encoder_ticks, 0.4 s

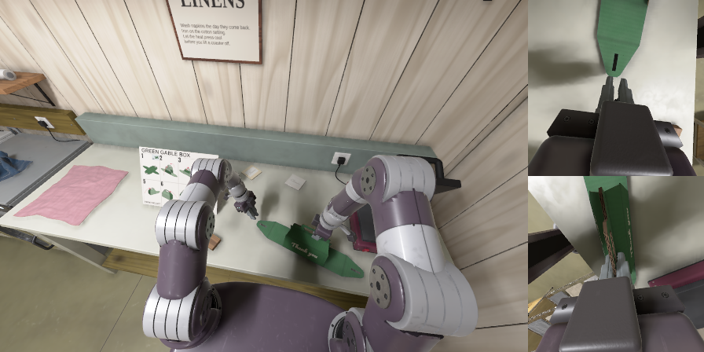R joints -4 21 38 104 28 15 -94, 394 -139 153, 5 13 -99, 95 -32 0, 8. L joints 5 51 36 62 32 47 -140, 484 138 80, -13 -40 -91, -95 32 0, 12. Torso joints 926. Base. Camera 22 13 875, 67 11 -74, 16 -99 0
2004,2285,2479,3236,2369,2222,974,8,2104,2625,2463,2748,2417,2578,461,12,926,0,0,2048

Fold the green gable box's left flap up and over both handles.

2004,2242,2424,3282,2299,2270,1047,6,2132,2769,2425,2640,2444,2629,420,12,926,0,0,2048
